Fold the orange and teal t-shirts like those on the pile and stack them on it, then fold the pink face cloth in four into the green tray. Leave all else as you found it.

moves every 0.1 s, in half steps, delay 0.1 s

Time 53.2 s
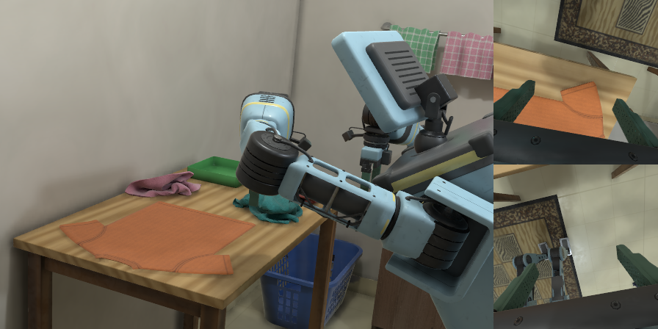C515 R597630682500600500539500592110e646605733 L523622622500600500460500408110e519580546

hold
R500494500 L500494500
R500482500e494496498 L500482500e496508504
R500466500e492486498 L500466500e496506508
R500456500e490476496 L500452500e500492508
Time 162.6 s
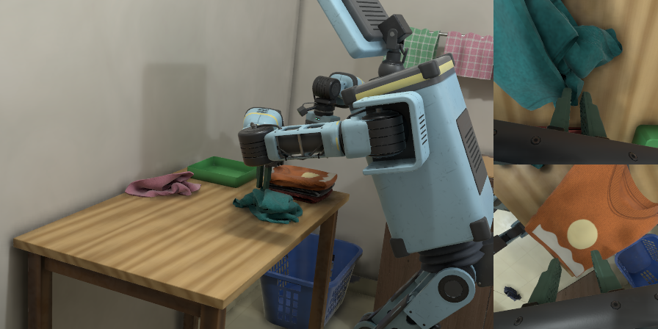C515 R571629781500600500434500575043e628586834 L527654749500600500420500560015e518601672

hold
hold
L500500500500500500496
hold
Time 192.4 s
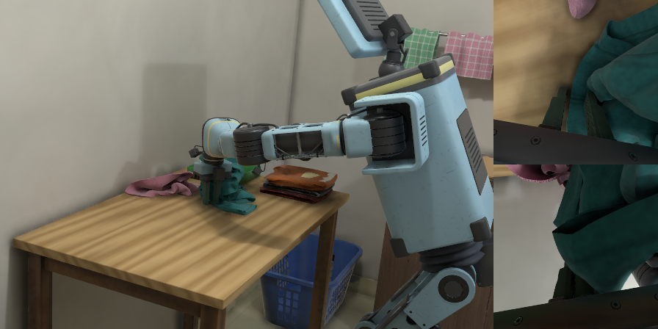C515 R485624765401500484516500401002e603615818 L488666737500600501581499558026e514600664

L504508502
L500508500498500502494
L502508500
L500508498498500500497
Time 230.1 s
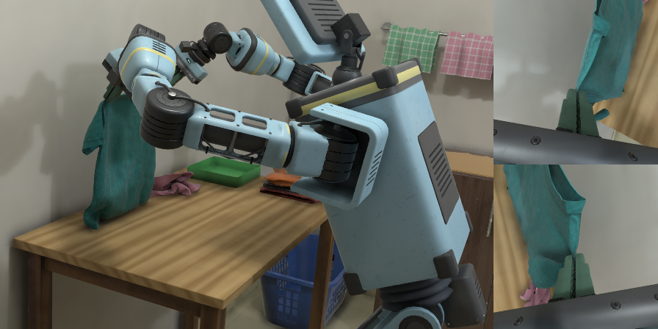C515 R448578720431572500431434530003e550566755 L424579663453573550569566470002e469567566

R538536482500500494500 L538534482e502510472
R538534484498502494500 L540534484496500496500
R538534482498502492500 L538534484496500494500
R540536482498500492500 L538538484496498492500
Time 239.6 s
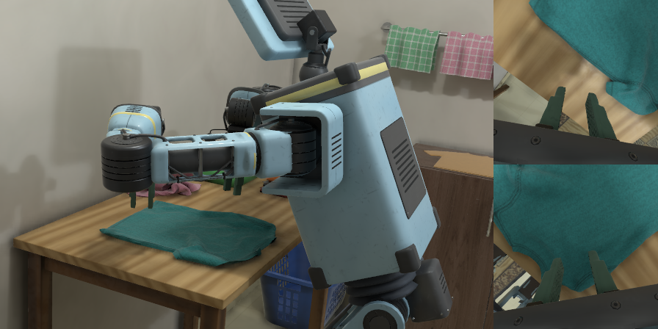C515 R502636671496600496446501584036e520587750 L448636633501600505599499514030e453586553

R482504434500532496500 L458504532498464500500e488494540
R482504436502532496500 L458504530496464500500
R482504436502534496500 L458502530496464500500
R480504436502534496500e462498434 L458504532496464500497
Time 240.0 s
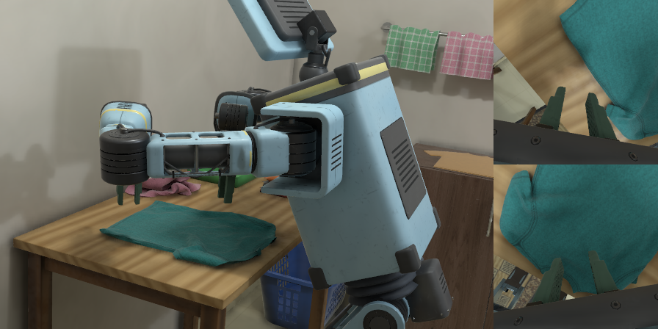C515 R498637657498600499468501595036e510588735 L439637640500600503592499540030e450586562

R480504436502532496500e466498432 L458504532496466500500
R480508436502532498500e472502434 L460506530496466500500
R484520442500532498500 L468520528498464500500
R486534450498530500500 L480538526500464500500
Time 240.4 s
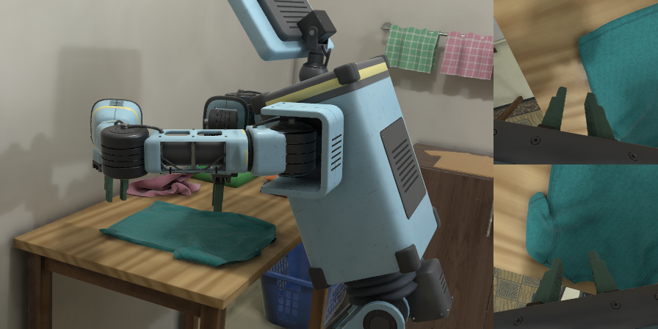C515 R494639643500600501493500600036e504588721 L430639647500600500578500563027e449586572

R486540454500530500500 L484548526500466502500
R484540452500530500500 L484546526500466502500
R486540452500530500500 L484546526500464500500
R486540454498530500500 L484546526500464500500
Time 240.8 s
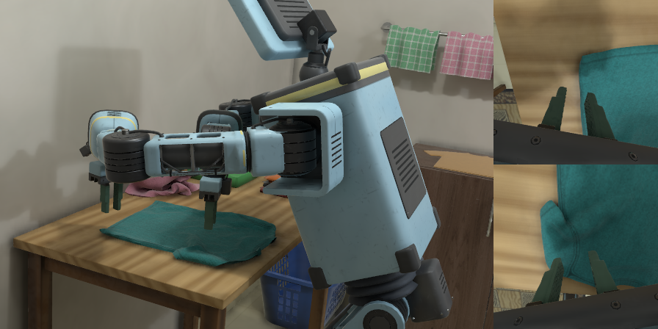C515 R491648633501600501516499599036e502594710 L427650652500600500558500581027e449591578

R486540454498528500500 L484546526500464502500
R486536456500526500500 L486542524500468502500
R490522472500516502500 L492526514500480500500
R498508490500506502500
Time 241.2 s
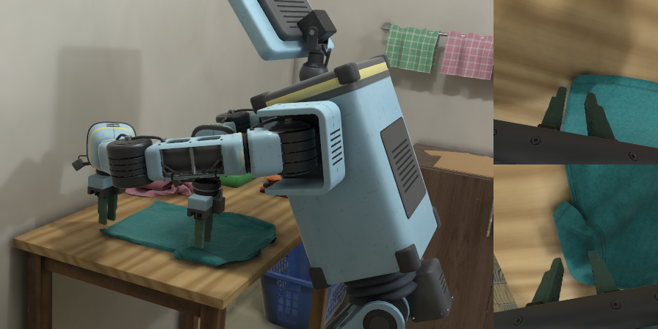C515 R488655624500600500533500594036e501599701 L424658657500600499539500592027e450596585

hold
L500500500
R500502502 L498502500
R500512500e500500500 L500512500
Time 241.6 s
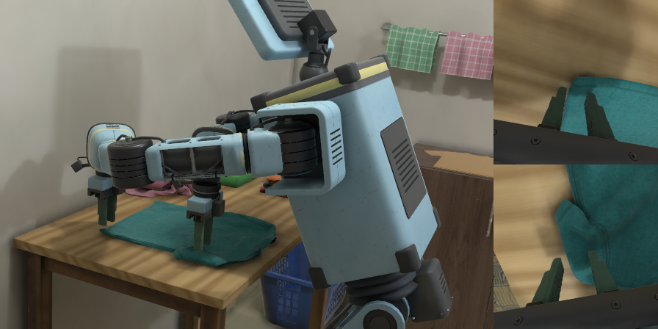C515 R489656625500600500533500594036e501599701 L424658657500600500538500592027e450596585

R500524498e500506498 L502520500
R500530496e502512496 L504526500
R502532496 L504526500
R502530496 L502524502
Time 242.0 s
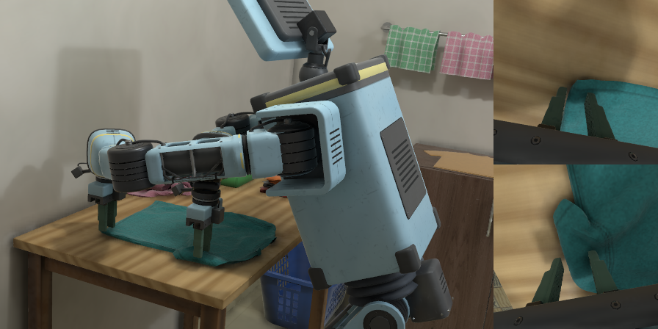C515 R489661624500600500533500594036e502601700 L424663657500600500538500592027e451598585

R502530498 L502524500
R500518500 L502516500
R502506500
hold
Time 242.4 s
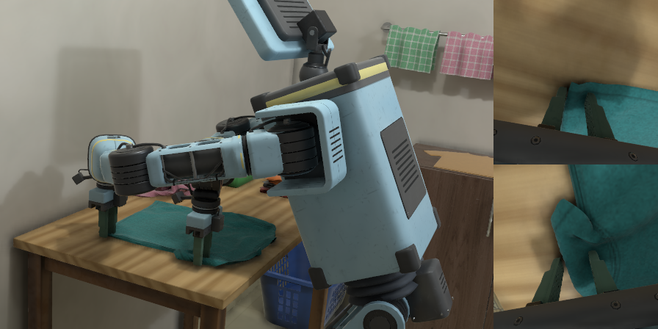C515 R489665624500600500533500594036e502603700 L425666657500600500539500592027e451600585

hold
L500504500
hold
L500504500500500500500
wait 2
R500504502498500498495 L500504500500500500497
R502504502498500498490 L500504500500500500494
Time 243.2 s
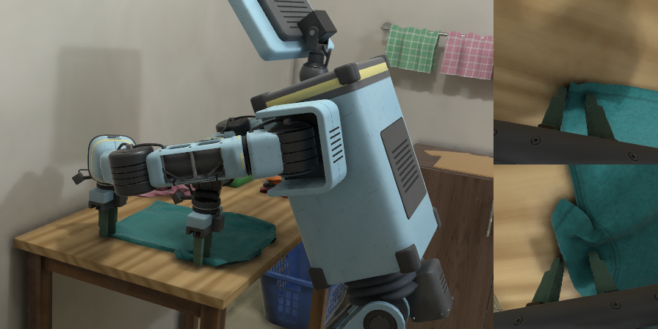C515 R489665624499600501533500594036e502603700 L425666657500600500539500592027e451600585

R502506502 L500506500
R502506502500500500492 L500504500498500500495
R502504504 L502504502
R502504504500500500497 L500504500498500500497
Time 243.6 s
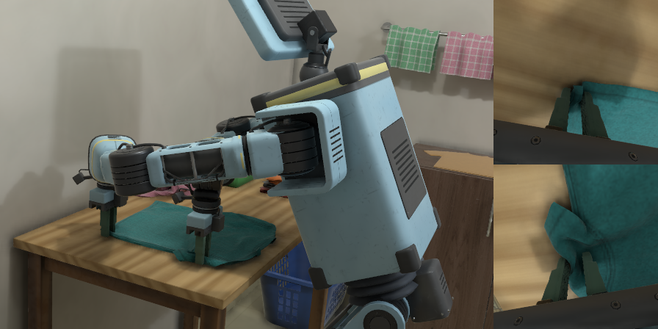C515 R489665624500600500533500594019e502603701 L425666658500600500539500592016e451600586

L500504500
R502504502498500498494 L500506500500500500496
R502504504
R502504504500500500497 L500504500500498500497
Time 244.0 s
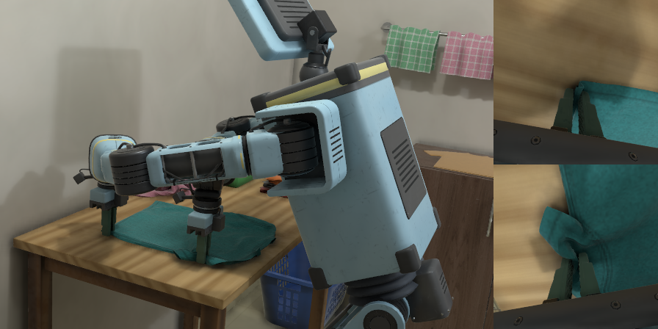C515 R489665625500600500533500594010e502603701 L425666658499600500539500592009e451600586

L502504500
R502504502500500500503 L502504500498500500505
hold
hold
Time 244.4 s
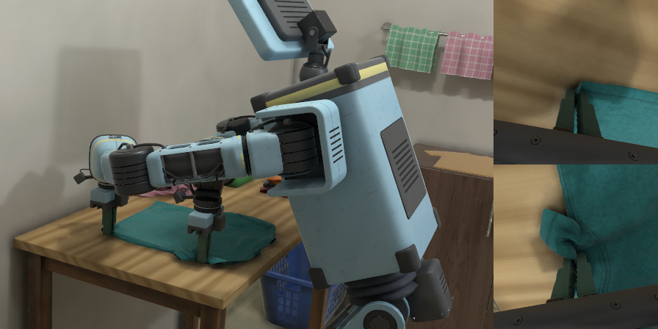C515 R490665625499600500533500594008e502603702 L425666659499600500538500592007e451600586

R500504504500500498495 L500506500500500498495
hold
R500504502
hold
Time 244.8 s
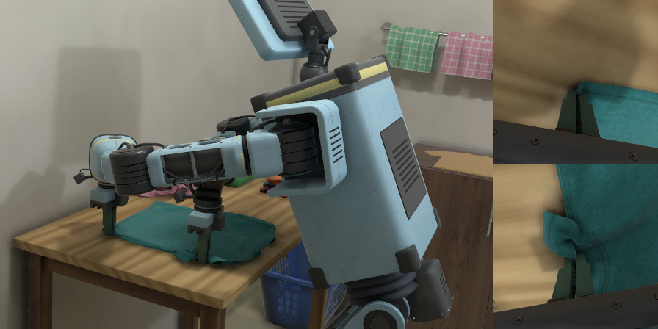C515 R490665625500600500533500594004e502603702 L425666659500600500538500592003e451600587

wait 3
R502492502496502502500 L500498500496500502500
R504480504492504504500 L500492502492500504500
R506472508492504504500 L500486508490500504500
R508470512492502504500 L502482510490500504500
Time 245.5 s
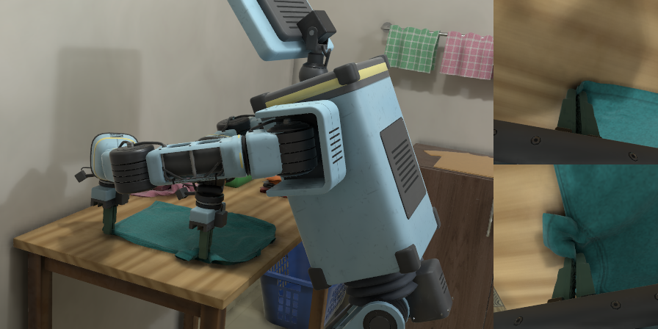C515 R491661626498600496535505594004e503603706 L425665659498600496538505592003e451599589

R508470516490502502500 L502482512492500504500
R510472520490502502500e504488540 L504484516492500504500
R512476524492504504500e506488542 L504486518490500504500
R514476526492504504500e510492544 L506486520490500504500
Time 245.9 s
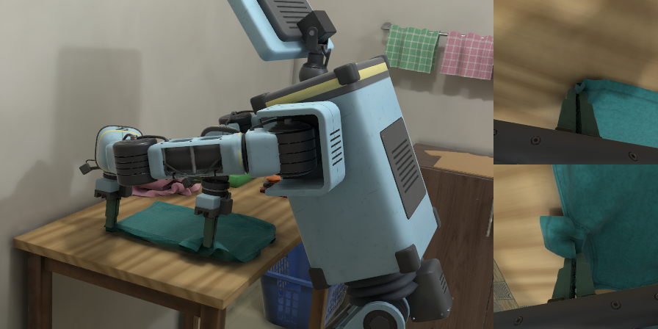C515 R493655630495599489537512592004e504601714 L426661663495599489538512592003e452596595

R514478530490504504500 L508486522492500504500
R516482532490502502500 L510490522490500504500
R516486534492502502500 L510492524490500504500
R516486536492502502500 L510492526492500504500
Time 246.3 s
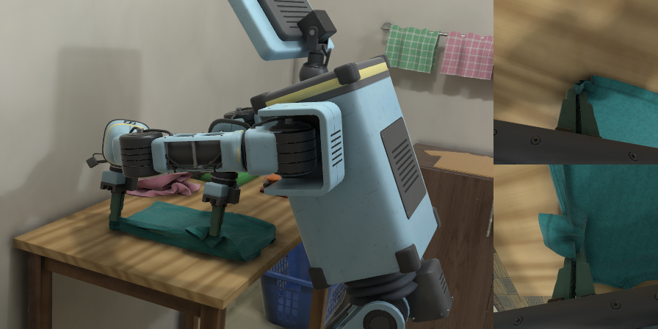C515 R496651637492598483538519591004e507600725 L428659667492598482538520591003e454594604

R516490536490504504500 L510494526492500504500
R516494536490504504500 L510496526490500504500
R516498536492502502500 L510498526490500504500
R516502538492502502500 L510500526492500504500
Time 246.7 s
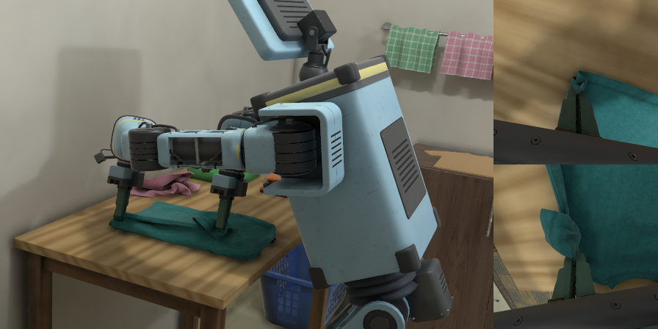C515 R500650645490597476539526588004e513602736 L430657673489596476537527589003e457593613

R514504536492502504500e534502550 L510502524492500504500
R514506534490502504500 L510502522490500504500
R512512532490504502500 L510504520490500504500
R512516530492504502500 L510508520492500504500
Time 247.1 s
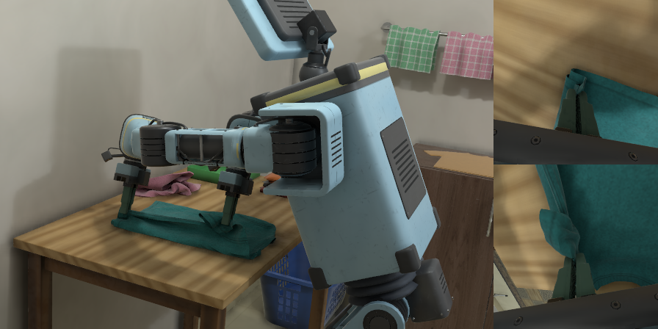C515 R502651653487594469541533585004e522603747 L432658678486594469536534587003e462594622

R510518526492502502500 L510510518492500504500
R508520524490502502500 L508510514490500504500
R506522520490502504500 L506512510490500504500
R504524516492504504500 L506512508492500504500
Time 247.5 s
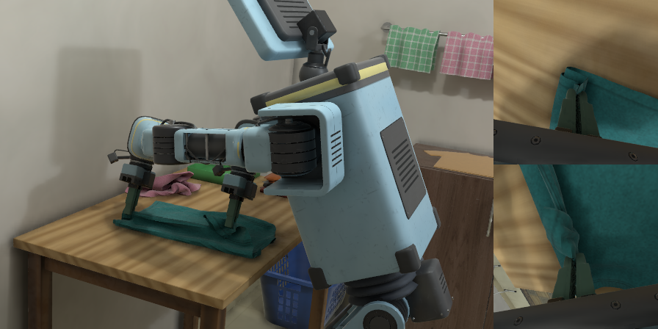C515 R504655658484592463541540582004e531607754 L434660681484591463535540585003e468595630

R502526510492504502500 L504514506492500504500
R500526506492502502500 L504514504492500504500
R500516504494500502500 L504510502
R500506502
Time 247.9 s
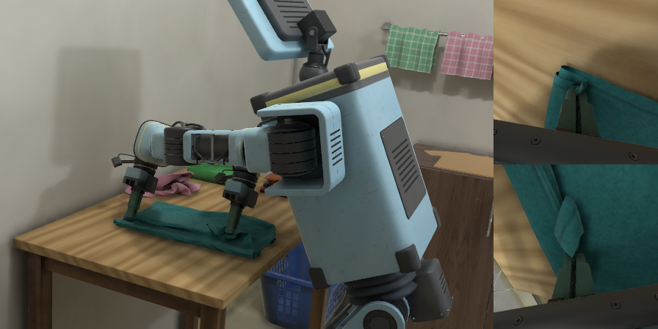C515 R504660660482589458542545579004e537611757 L435663683482589459534545583003e473597635

L498500498
hold
L500500500498500500500
hold
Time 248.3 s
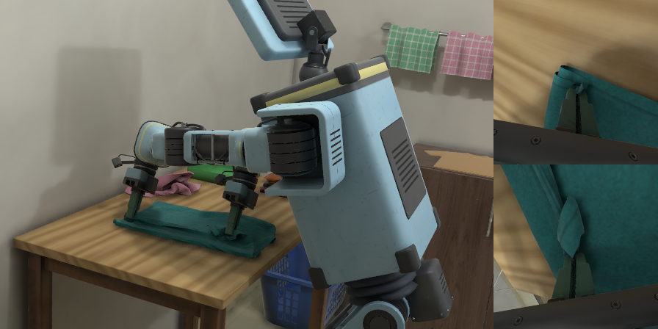C515 R504660660482589458542545579004e537611757 L435663682482589458534546582003e473597635

L500500500
hold
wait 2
R500498502500500500510 L500498502500500500510
R502498502500500500511 L502498502
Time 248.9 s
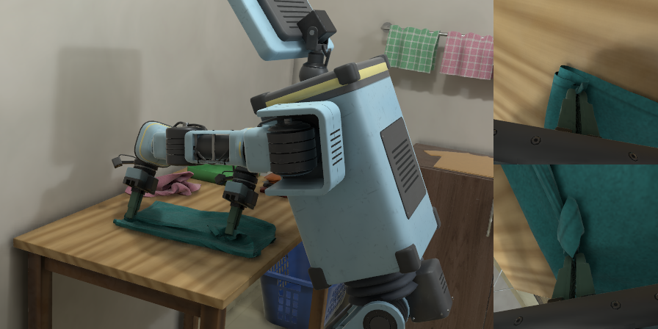C515 R504660660482589458542545579004e537611757 L435663682481589458534546582006e474597636

R502498504 L502498504
R502500504500500500507 L502498504500500500507
R502498504 L502498504
R504496506500500500503 L502498506502500498504
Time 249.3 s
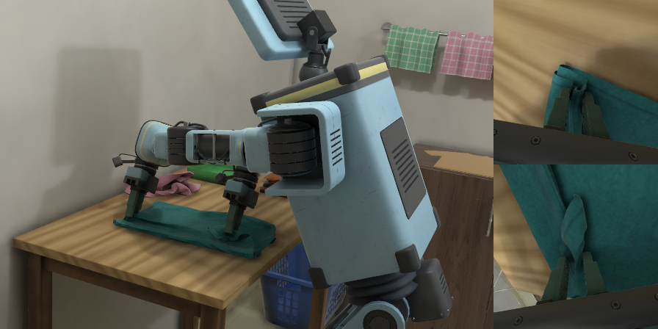C515 R505660661482589458542545579022e538610758 L435662683481589458534546582020e475597637

R506488512506500498500 L504490512512500494500
R508478518512500494503e484470502 L508478520522500490504
R508472522514500494500e482462502 L508472522528500488500
R510472526516500494500 L510472520528500488500
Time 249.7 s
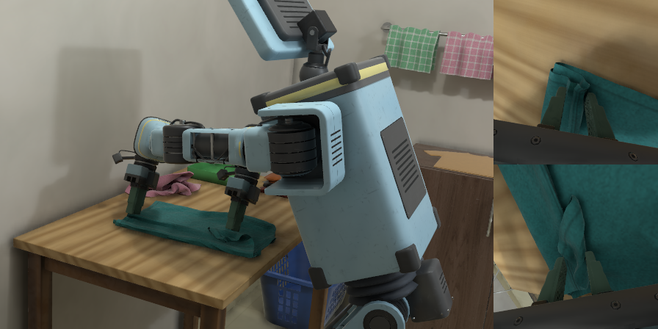C515 R506656664484592464543540581028e536605759 L436659686486594468536535587028e469594631

R510472546516500492500 L510470506522500492500
R508468568516498492500 L508466488514500494500
R506468578518496494500 L508466478512502494500
R506468578518496494500 L506466478512502494500
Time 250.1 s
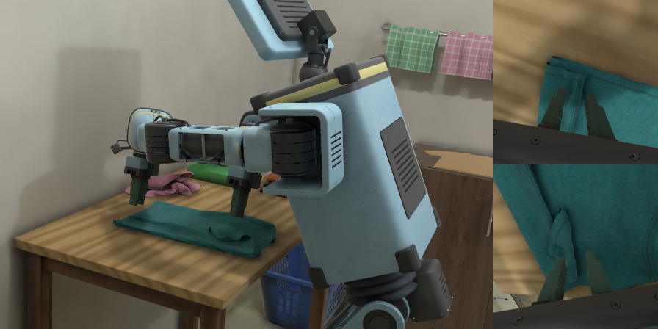C515 R508650675489596475544527586028e539596764 L438652686492598482538519591028e460591619

R506468580518496492500 L506468478512500494500
R506468580518496492500e538454528 L508468478512500494500
R508468580518496492500e538456524 L508466478512500494500
R508466580518496492500e540462522 L506466478510502494500
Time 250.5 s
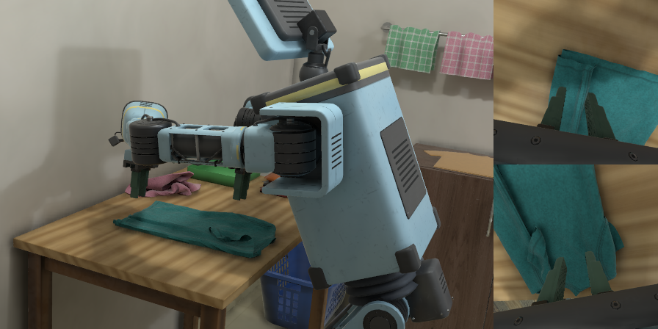C515 R509643693495599488542513590028e548587770 L440645681496600492539509592028e455589608

R506466580518498492500e538468518 L506468478510502494500
R506470574516498494500e538472516 L506470480510500496500
R504482544510498496500 L504480486508500498500
R502494514
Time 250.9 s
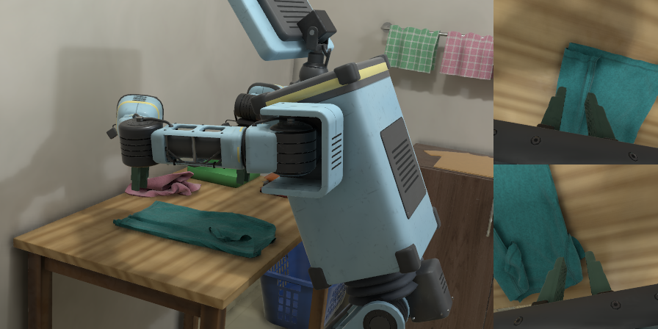C515 R511636709499600499541501591028e555581773 L441638677499600500540501592028e452588600

hold
hold
hold
R500500500
